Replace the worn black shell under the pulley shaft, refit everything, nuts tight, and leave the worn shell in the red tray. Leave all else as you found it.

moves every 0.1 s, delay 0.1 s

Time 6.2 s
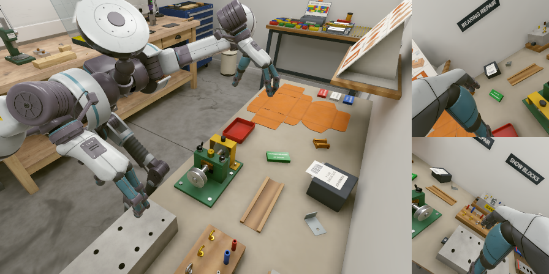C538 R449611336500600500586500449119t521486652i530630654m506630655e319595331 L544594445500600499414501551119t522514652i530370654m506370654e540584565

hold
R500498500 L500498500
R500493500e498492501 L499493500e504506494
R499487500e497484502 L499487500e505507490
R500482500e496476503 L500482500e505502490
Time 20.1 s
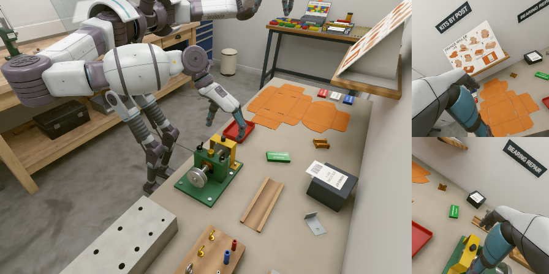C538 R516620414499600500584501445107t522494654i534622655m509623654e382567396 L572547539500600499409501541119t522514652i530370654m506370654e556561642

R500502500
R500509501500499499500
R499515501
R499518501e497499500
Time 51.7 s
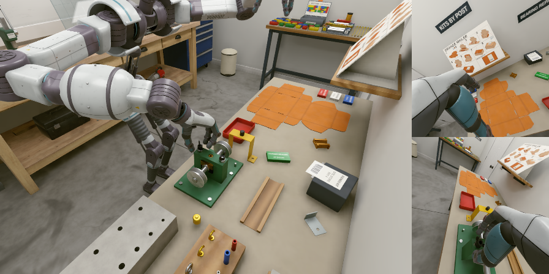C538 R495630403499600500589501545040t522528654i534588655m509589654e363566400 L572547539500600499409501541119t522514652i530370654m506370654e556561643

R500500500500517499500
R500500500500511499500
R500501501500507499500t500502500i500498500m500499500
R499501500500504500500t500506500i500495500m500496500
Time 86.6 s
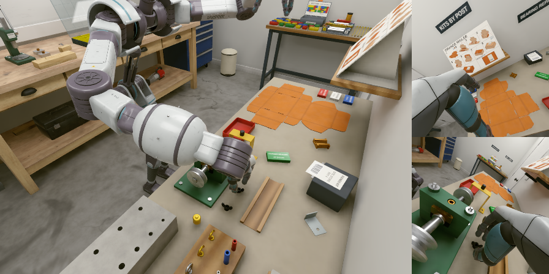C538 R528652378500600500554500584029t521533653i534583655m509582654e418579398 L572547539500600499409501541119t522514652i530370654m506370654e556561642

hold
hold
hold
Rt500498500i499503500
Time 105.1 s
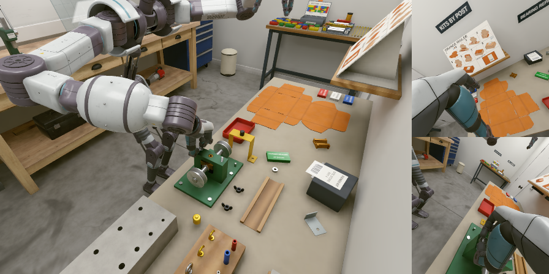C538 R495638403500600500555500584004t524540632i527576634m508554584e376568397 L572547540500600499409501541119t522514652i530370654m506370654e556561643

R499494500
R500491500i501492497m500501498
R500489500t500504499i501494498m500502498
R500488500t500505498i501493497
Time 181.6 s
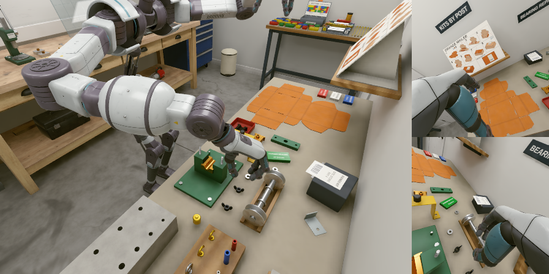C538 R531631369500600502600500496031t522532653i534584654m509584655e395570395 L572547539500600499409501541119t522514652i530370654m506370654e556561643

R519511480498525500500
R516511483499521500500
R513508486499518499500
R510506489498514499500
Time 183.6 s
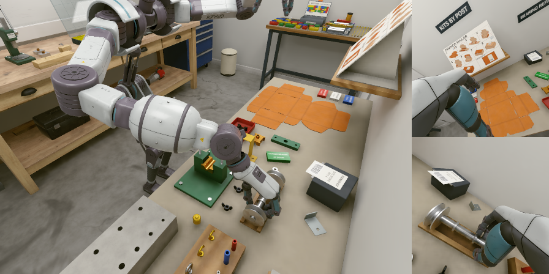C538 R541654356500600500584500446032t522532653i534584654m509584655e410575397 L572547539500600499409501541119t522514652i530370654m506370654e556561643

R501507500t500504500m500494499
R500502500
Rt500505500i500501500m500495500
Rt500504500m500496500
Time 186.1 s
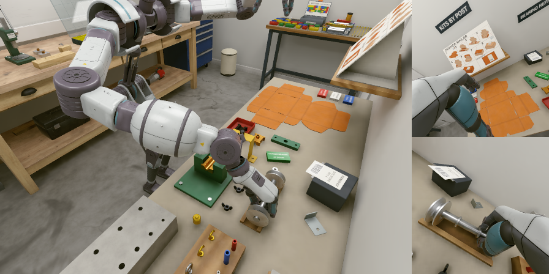C538 R541657356500600500584500446000t523561648i532577652m509569652e410577397 L573547539500600499409501541119t522514652i530370654m506370654e556561643

Rt502522489
R500497501i500491498m497485493
R500496501i500491497
R500495501t502523488m498484492
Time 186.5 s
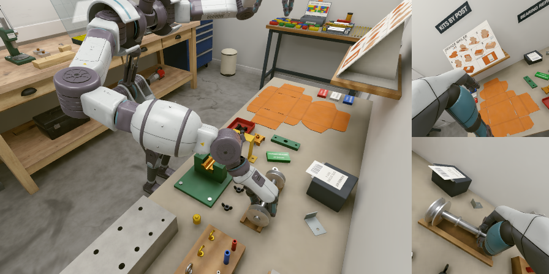C538 R542657356500600500584500446000t523561649i532577652m510569653e410577397 L573547539500600499409501541119t522514652i530370654m506370654e556561643

Rm499485493
R501497500500501500500
hold
R500497500501501499500
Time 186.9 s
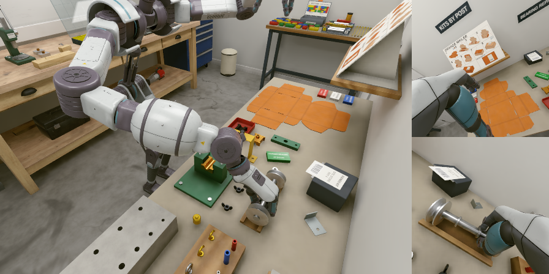C538 R542656357499600500584501446000t523561649i532576652m508568652e410576397 L573547539500600499409501541119t522514652i530370654m506370654e556561643

R499495500503501497500
R499494500505500496500
R500494500507500495500
R500493500508501495500
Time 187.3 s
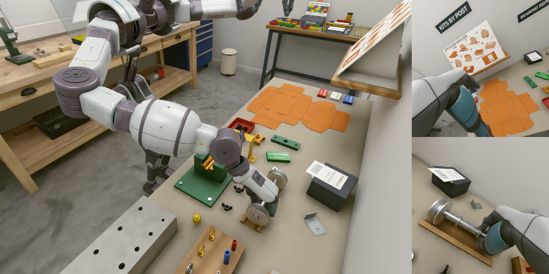C538 R542656357501600503584501446000t523561649i532576652m508567652e410577397 L573547539500600499409501541119t522514652i530370654m506370654e556561643

R499492500508501494500
R499490500507500494500t500523488i500490497m500489494
R499488500505500495500
R499483500503500497500e496494499
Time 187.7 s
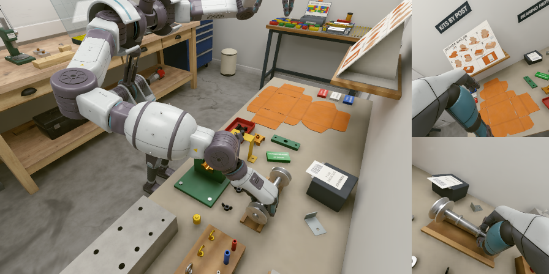C538 R542654357507599513584501446000t524561649i532577652m508565652e408577397 L573547539500600499409501541119t522514652i530370654m506370654e556561643

R499483501503500498500e497493499
R500485501e497495499
R500491501
R500495501501500498500
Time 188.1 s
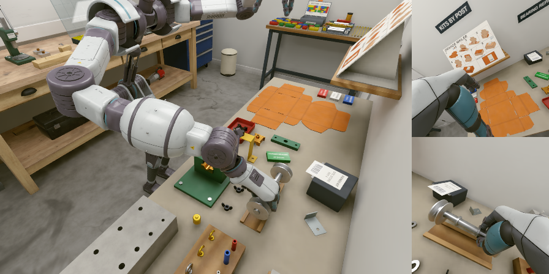C538 R542649357509598516584501446000t524562649i532577652m510565652e407575396 L573547539500600499409501541119t522514652i530370654m506370654e556561643

hold
hold
Rt498523488
hold
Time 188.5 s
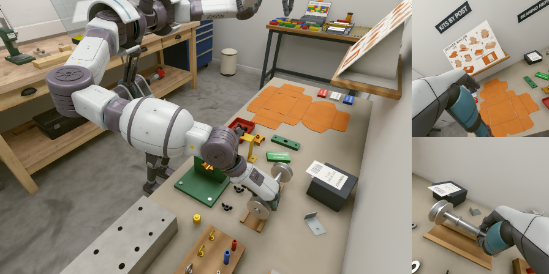C538 R542648357510598516584500446000t524562649i532577652m510565652e406575396 L573547539500600499409501541119t522514652i530370654m506370654e556561643

R499497501
R499498501
hold
hold
hold
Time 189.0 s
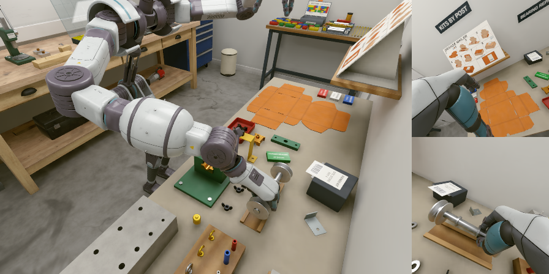C538 R542649357510598516584500446000t524562649i532577652m510565652e406575396 L573547539500600499409501541119t522514652i530370654m506370654e556561643

R495492504
R489486508t497523488i500489497
R482478512
R475473515
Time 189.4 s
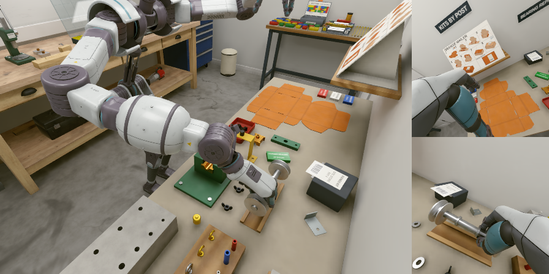C538 R539646359510598516584500446000t524562649i532577652m510565652e403574396 L573547539500600499409500541119t522514652i530370654m506370654e556561643

R468466520501499499500
R463461524
R460459526501498499500
R458462527e453485506
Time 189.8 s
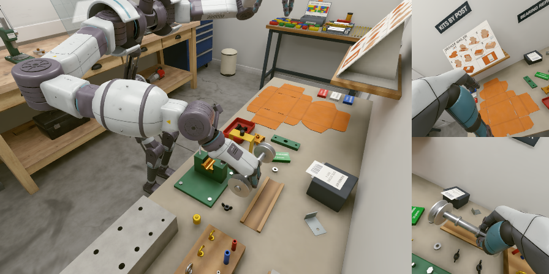C538 R526633368510598515584500446000t524562649i533577652m510565652e388570396 L573547539500600499409500541119t522514652i530370654m506370654e556561643

R456473529502498500500e453487508
R454483530502498500500e453489510
R455494529t496523488m498489495
R461497525501499500500
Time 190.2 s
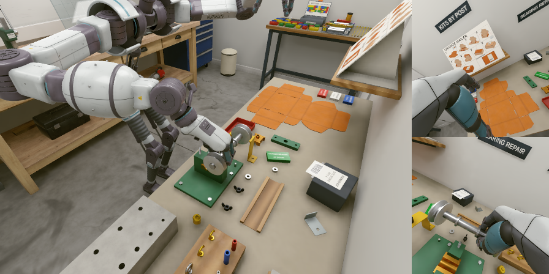C538 R507624379509599514586500448000t524562649i533577652m510565652e368564399 L573547539500600499409500541119t522514652i530370654m506370654e556561643

R470506520
R479516514502499500500
R488526508
R495533503
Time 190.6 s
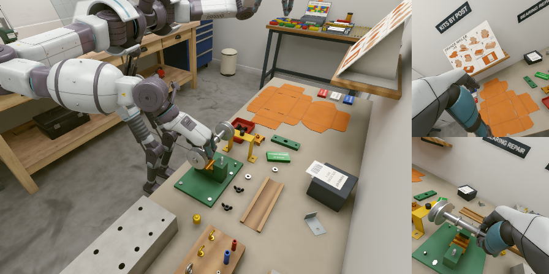C538 R495628387508599514586500449000t524561650i533577652m510565652e354563403 L572547539500600499409501541119t522514652i530370654m506370654e556561643

R499533501
R500527500t495524487m498488494
R499518501
R499510501
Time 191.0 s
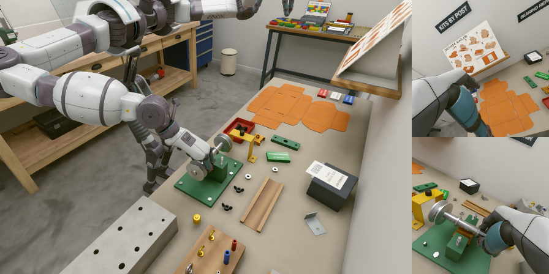C538 R495642387508599515586501449000t524561650i533577652m510565652e355564403 L573547539500600499409501541119t522514652i530370654m506370654e556561643

R500503501
hold
hold
hold
hold
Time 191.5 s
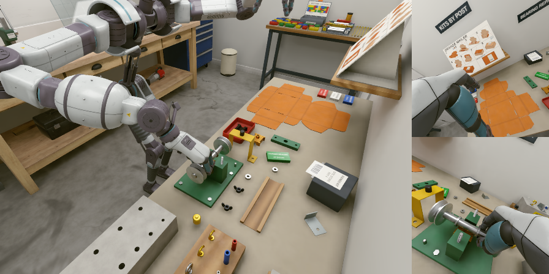C538 R495645387508599515586501449000t524561650i533577652m510565652e356564402 L573547539500600499409501541119t522514652i530370654m506370654e556561643

R499500500
R499504500
R500506501t494523487
R500505501
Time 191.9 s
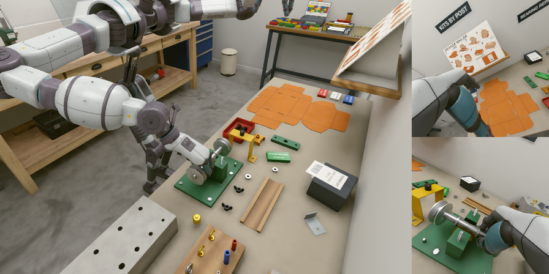C538 R494647387508599515586501449000t524561650i533577652m510565652e356564402 L573547539500600499409501541119t522514652i530370654m506370654e556561643

R500504500
R500503500499500499500
R500501501496500501500
R499499502493500504500
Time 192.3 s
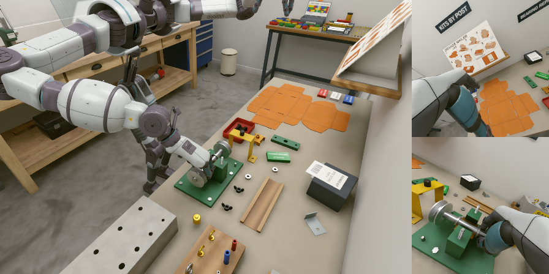C538 R495650387507599513586500449000t524561650i533577652m510565652e357565402 L573547539500600499409501541119t522514652i530370654m506370654e556561643

R500498501492500505500
R500499501492500504500
R500499501495500502500
R500499501498500501500t502525487
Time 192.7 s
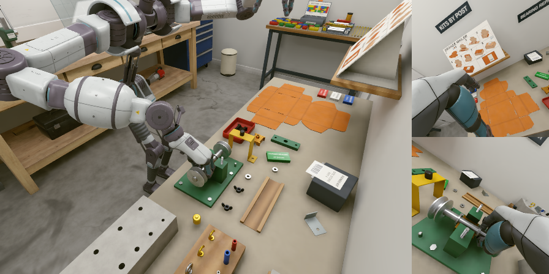C538 R495650387501600502586500449000t524562649i533576652m510565652e359566401 L573547539500600499409501541119t522514652i530370654m506370654e556561643

hold
hold
R499501500499499501500t500518491i499492498m498491496
Rt500506497i500497499m499497499
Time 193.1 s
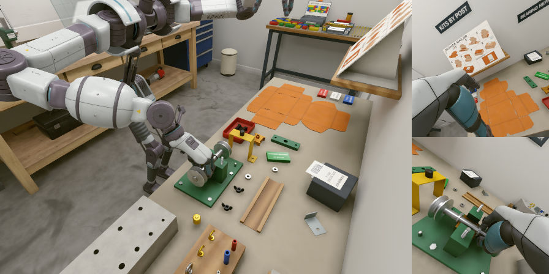C538 R495650387501600501586500449000t525563649i533576652m510565652e359566401 L572547539500600499409501541119t522514652i530370654m506370654e556561643

Rt500499500i500500499m500500499
Ri500501500m500500499
Rt499499500m500501500
Rt499499500i500501500m500501500
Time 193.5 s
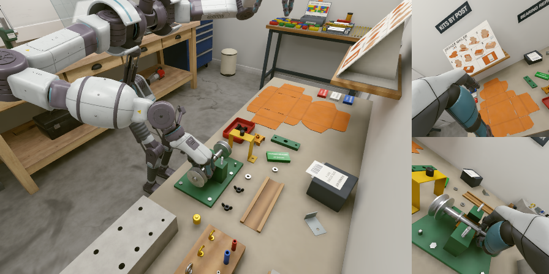C538 R494650387500600501586501449000t526561650i533578653m510567652e360566401 L573547539500600499409501541119t522514652i530370654m506370654e556561643

Rt499497500i500502500m500503500
Rt498488501i500508500m500510500
Rt497477503i500515501m501517501
Rt496476503i500519501m500520501
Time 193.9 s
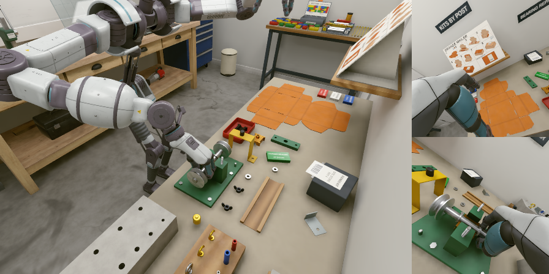C538 R494650387500600500586501450002t525555650i533583653m510573653e360566401 L573547539500600499409501541119t522514652i530370654m506370654e556561643

Rt497482502i500511501m499512501
Rt498490501i500502501m499502501
Ri500496501m499497501
Rm499496501
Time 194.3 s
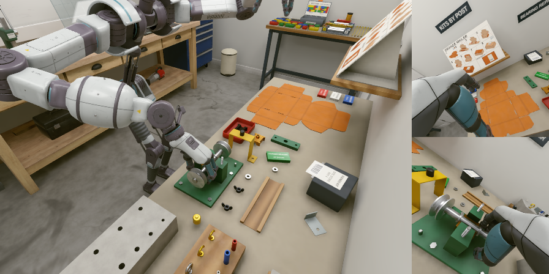C538 R494650387500600500586500450037t521534653i533596654m510587654e360566401 L572547539500600499409501541119t522514652i530370654m506370654e556561643

Ri500497500
Ri500497500
R500500500i500497500m500499500
Rt500499500i500497500
Ri500497500m500499499
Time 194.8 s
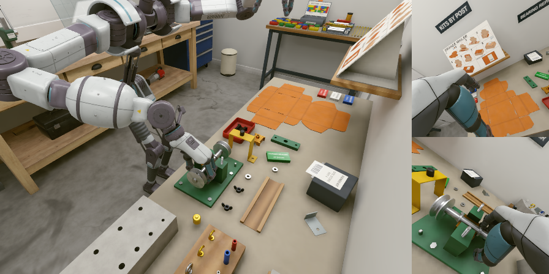C538 R494650387500600500586500450035t521532653i533591655m509584655e360566401 L572547539500600499409501541119t522514652i530370654m506370654e556561643

Ri500497500
R500501499i500497500
Ri500497500
Ri500497500
Ri500497500m500501500
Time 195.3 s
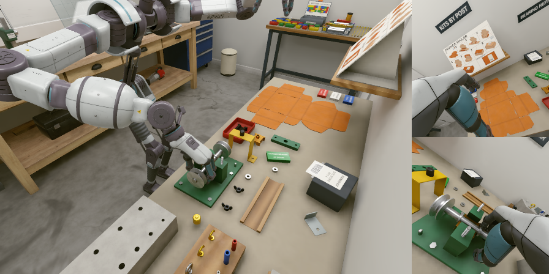C538 R494650387500600500586500450033t521532653i533587655m509583654e360566401 L572547539500600499409501541119t522514652i530370654m506370654e556561643

hold
R500497500
R500490500m500501501
R500481500
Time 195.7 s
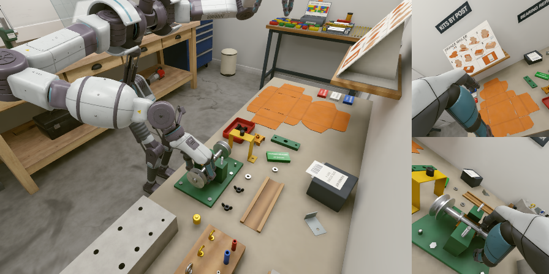C538 R494650387500600500586500450032t521532653i533584655m509584654e360566401 L572547539500600499409501541119t522514652i530370654m506370654e556561643

R500472500
R500468501i501499500
R499468501i501497499
R499474500i500499500
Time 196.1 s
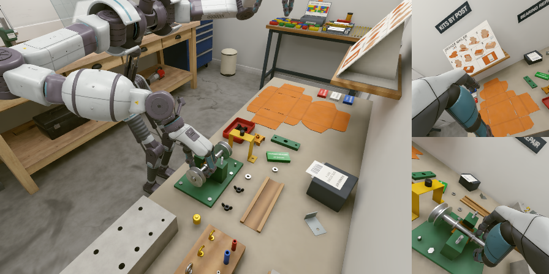C538 R495641386500600500586500450033t521532653i533586655m509585655e358564402 L573547539500600499409501541119t522514652i530370654m506370654e556561643

R500481499
R500489500
R500495500
hold
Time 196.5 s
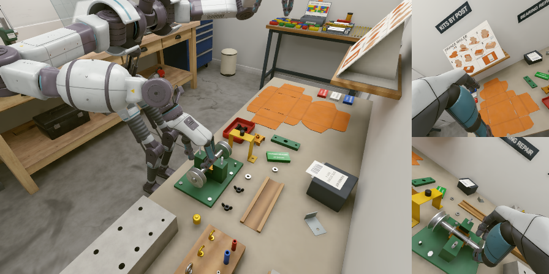C538 R494631386500600500586500450032t521532653i534584655m509585655e357563402 L572547539500600499409501541119t522514652i530370654m506370654e556561643

hold
hold
Rt500499501i500502501m500499499
Rt500489502i498514502m499490493
Rt500474503i494529502m498477473
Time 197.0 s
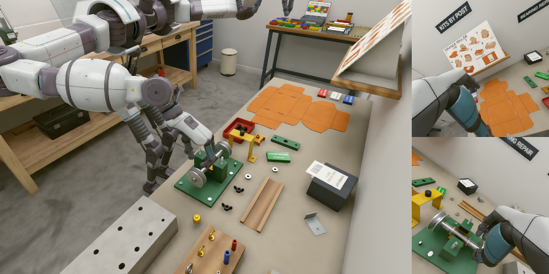C538 R494631386500600500586500450033t521531653i534584655m509584655e357563402 L572547539500600499409501541119t522514652i530370654m506370654e556561643

Rt501466500i491538498m499474455
Rt501466497i492530496m500483452
Rt500477496i493518496m501493466
Rm501497484
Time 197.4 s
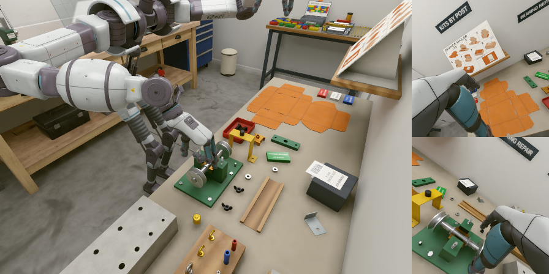C538 R494631386500600500586500450070t522499655i525622655m508557611e357563402 L572547539500600499409501541119t522514652i530370654m506370654e556561643

Rm501498493
hold
Rm500500498
hold
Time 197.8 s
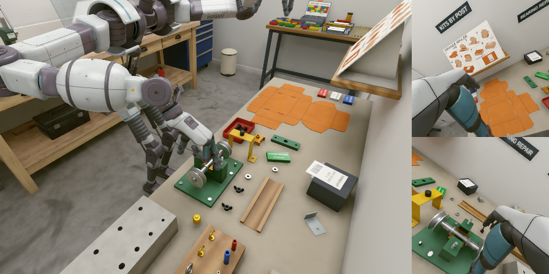C538 R494631386500600500586500450085t521486652i522629653m509554593e357563402 L572547539500600499409501541119t522514652i530370654m506370654e556561643

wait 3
R501492501
R503485503500499500500t501502501i500492502
R508482507500495500500t501505501i500488502
R513485512500491500500t500508501i500486501
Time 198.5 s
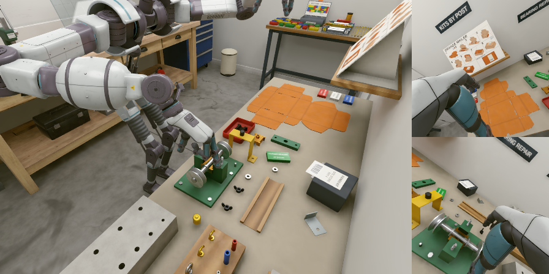C538 R495628387500600500587500450084t521486652i522628653m508554593e357563402 L572547539500600499409501541119t522514652i530370654m506370654e556561643

R520492517500488500500t500510501i500488500
R526498521500485500500t500512501i500490500e522501492
R532500527500481500500i500490500
R536499530500478500500i500489494
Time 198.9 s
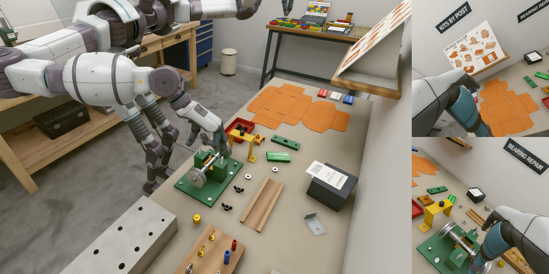C538 R501624393500600500593500463068t521494653i522612654m508554593e363564400 L572547539500600499409501541119t522514652i530370654m506370654e556561643

R538502534500476500500t499502498i501489488
R539500534500476500500t499505499i502490483
R539500534501476500500t500508499i503491486
R540500534501476499500t500509498i502491492e546503495
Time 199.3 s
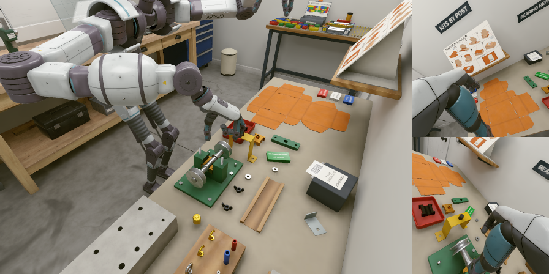C538 R518624408499600499600501499050t521504653i523596643m508554593e379566397 L572547539500600499409501541119t522514652i530370654m506370654e556561643

R540500534500475499500t501510493i502490497
R539499534500475500500t502511485i501494499
R539501534501476500500t503512482i501495500
R539501534501477500500t501510486i500497500e553506504
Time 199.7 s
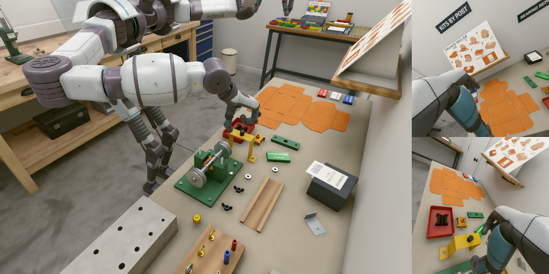C538 R535624422500600500594500535032t523517647i526585635m508554593e399568395 L572547539500600499409501541119t522514652i530370654m506370654e556561643

R536501531500478500500t500510493e551505506
R533500529500479499500t500509498e547506508
R528503525500482499500e542507509
R524506521500485500500
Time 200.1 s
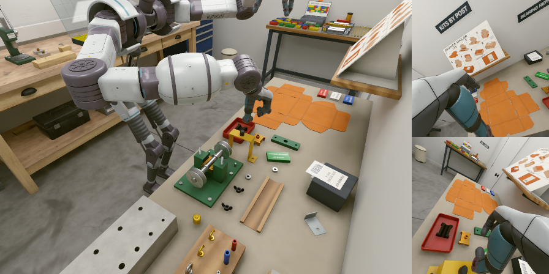C538 R550624436500600500577500564018t524530633i526582635m508554593e421571398 L573547539500600499409501541119t522514652i530370654m506370654e556561643

R518516516500489500500
R513525512500492500500t500501500
R509531507500494500500t500501500
R507534505500496500500t500497500e511514505
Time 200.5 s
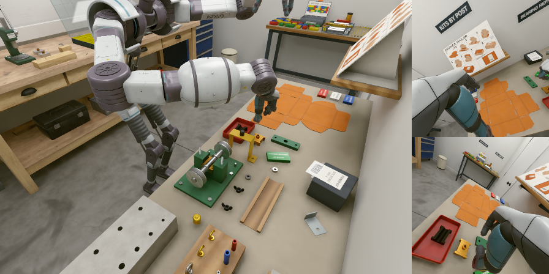C538 R558630444500600500565500576014t524534633i526582635m508554593e434575402 L573547539500600499409501541119t522514652i530370654m506370654e556561643

R505531504500497499500t500500499i500497499m500500499e508512504
R504525504500498499500t500501500i500500501m500501500e505510503
R502516502500499500500i500499500m500500499
R501511501500499500500i500501501m500500501
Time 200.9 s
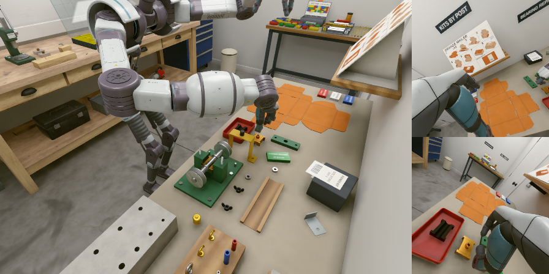C538 R561643446500600501560499580013t524534633i526580635m508554592e438580404 L573547539500600499409501541119t522514652i530370654m506370654e556561643

R501505501i500501500
hold
hold
hold
